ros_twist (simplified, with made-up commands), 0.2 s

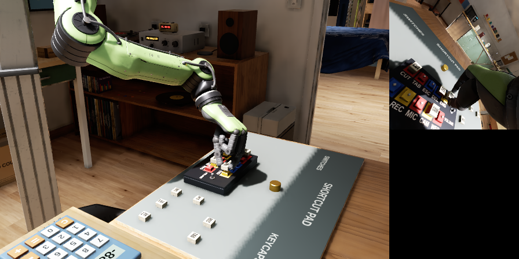R 300 -544 65, -23 -20 -95, 48 -87 6, 6, tips 15 31 125, 16 60 125, 7 44 67, -10 41 60. Base. Camera -91 -1170 445, 41 83 -37, 90 -44 0

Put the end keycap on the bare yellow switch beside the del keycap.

twist: {linear: {x: 0.003, y: -0.003, z: -0.022}, angular: {x: 0.01, y: 0.03, z: -0.03}}
gripper: {position: 0.000}
thumb: {thumb_x: 0.000, thumb_y: 0.000, thumb_z: 0.000}
index: {index_x: 0.000, index_y: 0.000, index_z: 0.000}
middle: {middle_x: 0.000, middle_y: 0.000, middle_z: 0.000}
ring: {ring_x: 0.000, ring_y: 0.000, ring_z: 0.000}
cmd_vel: {linear: {x: 0.000, y: 0.000}, angular: {z: 0.00}}
